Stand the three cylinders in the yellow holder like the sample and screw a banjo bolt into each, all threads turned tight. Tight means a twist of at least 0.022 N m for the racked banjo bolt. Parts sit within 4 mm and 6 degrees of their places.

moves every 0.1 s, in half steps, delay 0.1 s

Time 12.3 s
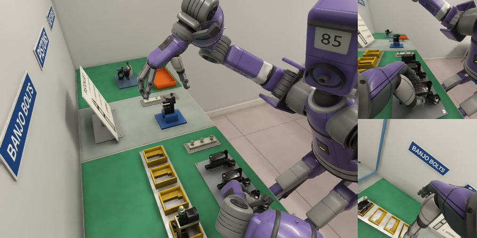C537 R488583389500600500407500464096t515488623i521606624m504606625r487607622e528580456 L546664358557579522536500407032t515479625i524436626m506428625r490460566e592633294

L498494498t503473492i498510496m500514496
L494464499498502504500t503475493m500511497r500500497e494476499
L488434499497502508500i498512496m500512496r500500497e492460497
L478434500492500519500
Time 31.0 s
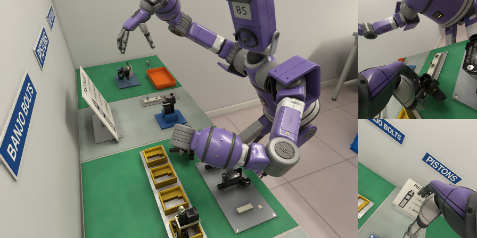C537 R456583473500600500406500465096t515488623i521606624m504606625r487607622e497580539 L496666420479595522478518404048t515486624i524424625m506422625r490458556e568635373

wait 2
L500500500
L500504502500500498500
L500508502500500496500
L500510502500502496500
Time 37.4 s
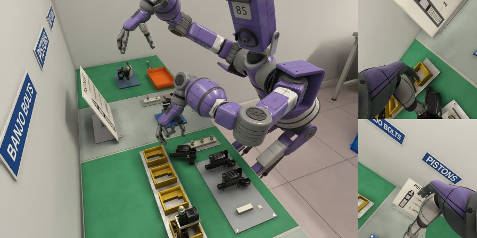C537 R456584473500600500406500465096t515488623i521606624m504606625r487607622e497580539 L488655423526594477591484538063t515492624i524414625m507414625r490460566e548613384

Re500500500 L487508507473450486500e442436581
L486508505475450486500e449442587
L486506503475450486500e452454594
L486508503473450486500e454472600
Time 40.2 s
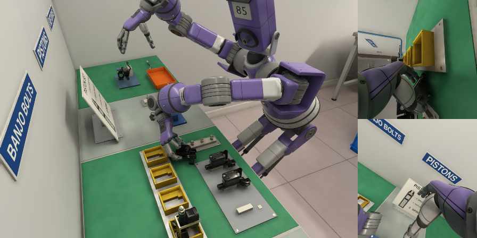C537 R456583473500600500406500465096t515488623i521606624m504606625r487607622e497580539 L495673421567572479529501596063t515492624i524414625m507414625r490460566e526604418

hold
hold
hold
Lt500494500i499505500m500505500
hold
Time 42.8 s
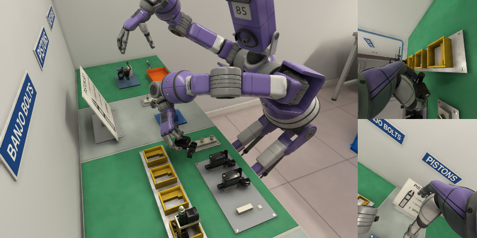C537 R456583473500600500406500465096t515488623i521606624m504606625r487607622e497580539 L494658419558580485533494594047t516486624i524425625m506423625r490458557e532592411

L497470484522512526500
L497472482522512524500
L497472482524510524500
L497474482524510524500
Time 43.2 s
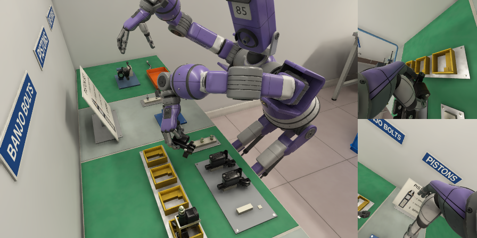C537 R456583473500600500406500465096t515488623i521606624m504606625r487607622e497580539 L493653416543590493542487590047t515485624i524425625m506423625r490457556e542586398

L497476482522512524500
L496478480522512524500
L496480480522512526500e557522443
L496484478522512526500e557534443
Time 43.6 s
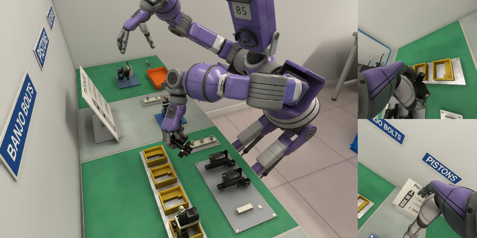C537 R456583473500600500406500465096t515488623i521606624m504606625r487607622e497580539 L492648412525597507553481583047t515485624i524425625m506423625r490457556e554586387

L494486478524512524500e556542447
L494488476524510524500e556542453
L494490476524510524500
L494490476522512524500
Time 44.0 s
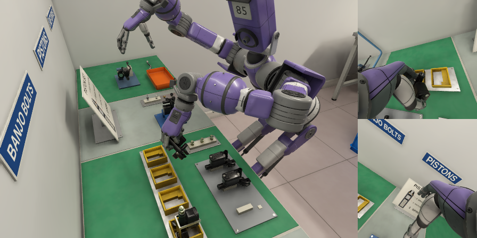C537 R456583473500600500406500465096t515488623i521606624m504606625r487607622e497580539 L490645408506597524565478573047t515485624i524425625m506422625r490457556e566594375

L494492476522512526500
L494494476522510526500
L494498476524510524500
L492498475524512526500
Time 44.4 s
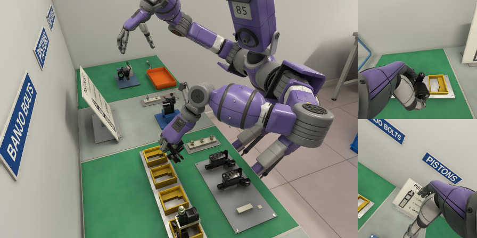C537 R456583473500600500406500465096t515488623i521606624m504606625r487607622e497580539 L488644403491591540575480563047t514485624i524425625m506422625r490457556e578601369

L492502475522512526500
L492502475522512526500
L492502475524512524500
L492502473524512524500
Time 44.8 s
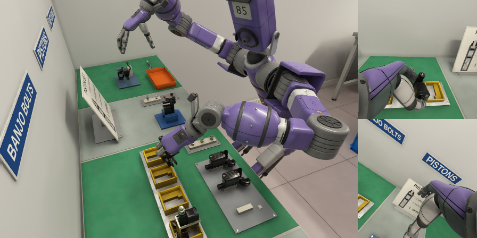C537 R456583473500600500406500465096t515488623i521606624m504606625r487607622e497580539 L485644399479580557584484553047t514485624i524425625m506422625r490457556e588609365

L492504475522510524500
L492504475522510526500
L492508475524512526500
L490512475524512526500
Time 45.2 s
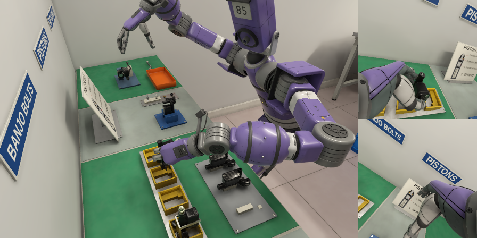C537 R456583473500600500406500465096t515488623i521606624m504606625r487607622e497580539 L483644394472564571590492543047t514485624i524425625m506422625r490457556e593615364

L490522477520510522500
L493532483513506517500
L497528492507502509500
L500514498
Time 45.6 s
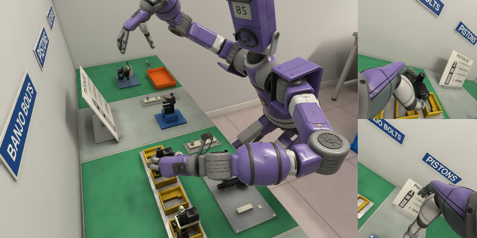C537 R456583473500600500406500465096t515488623i521606624m504606625r487607622e497580539 L481649390468550580593500537047t514485624i524425625m506422625r490457556e594622365

hold
hold
hold
L500500500500502500500
L502498502
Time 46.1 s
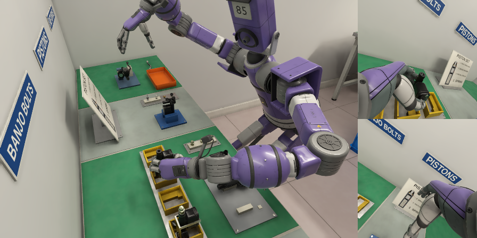C537 R456583473500600500406500465096t515488623i521606624m504606625r487607622e497580539 L481650390467550580593501537047t514485624i524425625m506422625r490457556e594623365

hold
L500498502
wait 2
Lt504474495i498514497m501514496
L500498500498500498500
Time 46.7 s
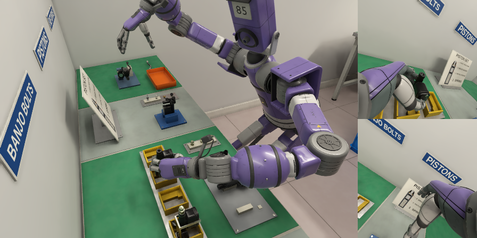C537 R456583473500600500406500465096t515488623i521606624m504606625r487607622e497580539 L481650390468550581593501536047t514485624i524425625m506422625r490457556e594624365

L498498500496500496500
L496500502496498494500e492482499
L496500502494498495500
L498498502494498495500
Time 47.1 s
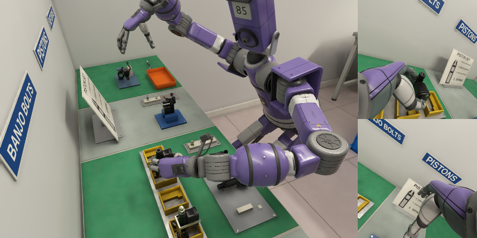C537 R456583473500600500406500465096t515488623i521606624m504606625r487607622e497580539 L481650390469552580593500537047t515486624i524425625m507423625r490457556e593622365

L498500502494500495500
L498506500
L500510500
L500510500
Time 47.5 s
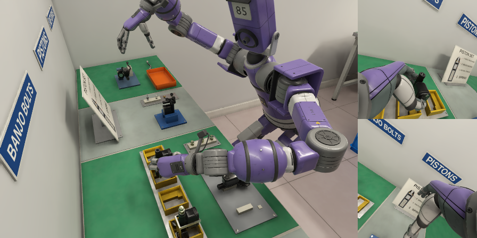C537 R456583473500600500406500465096t515488623i521606624m504606625r487607622e497580539 L480651391471557577593498537047t515486624i524425625m507423625r490457556e592620365

L500510500
L500510500
L500510500
L500510500
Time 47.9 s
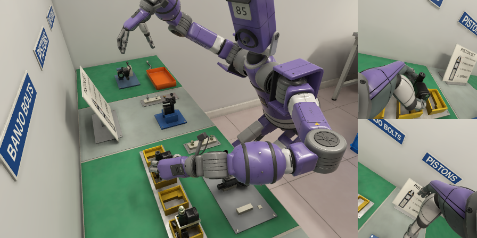C537 R456583473500600500406500465096t515488623i521606624m504606625r487607622e497580539 L480653391471557577593498537047t515486624i524425625m507423625r490457556e591621365

L502510500
L502510500
L500510500
L500510500
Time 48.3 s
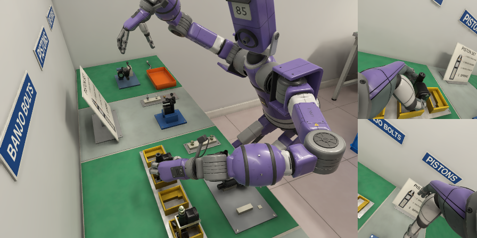C537 R456583473500600500406500465096t515488623i521606624m504606625r487607622e497580539 L480656391471557577593498537047t515486624i524425625m507423625r490457556e592622365

L500512500
L500512500
L500512500
L500508500
